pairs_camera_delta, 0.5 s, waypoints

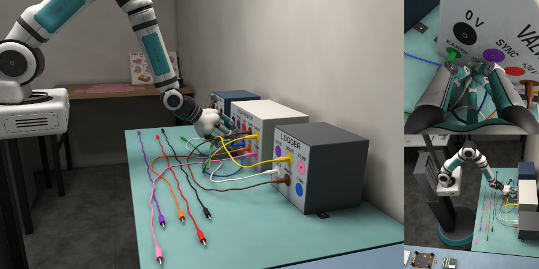R 101 16 1103, 78 52 35, 4 52 -86, 6, tips 0 -10 142, 10 -3 143, 5 7 141, -5 13 143, -12 -7 143. Base. Camera 393, -1 -96 -29

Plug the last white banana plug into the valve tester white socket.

position x=+4 y=+0 z=+1 rotation rx=+0.9 ry=+0.9 rz=-2.7 grip=+4 thumb thumb_x=+0 thumb_y=+18 thumb_z=-13 index index_x=-27 index_y=+9 index_z=-23 middle middle_x=-15 middle_y=-21 middle_z=-20 ring ring_x=+16 ring_y=-27 ring_z=-25 little little_x=+29 little_y=+13 little_z=-24 | base forward=+0 left=+0 turn_left=+0.0
